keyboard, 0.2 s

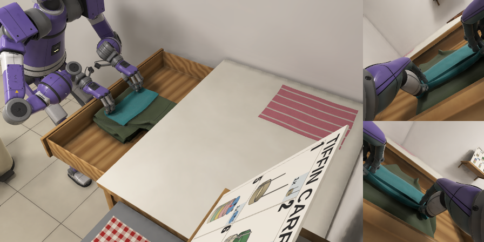R -342 973 1138, 31 93 -21, 77 -37 -52, 1, tips 16 42 123, 20 59 126, 4 57 126, -12 53 122. L -245 974 1278, 30 93 -21, -77 37 52, 1, tips 17 -43 123, 22 -60 126, 4 -58 126, -12 -55 122. Base. Camera 1744, -2 68 73, 100 3 0

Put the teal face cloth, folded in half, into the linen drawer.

R> d1 r1 z9 thumb -1 -9 2 index 0 4 1 middle 0 3 1 ring 0 2 -1 L> z11 thumb -1 9 2 index 0 -4 1 middle 0 -3 1 ring 0 -2 0
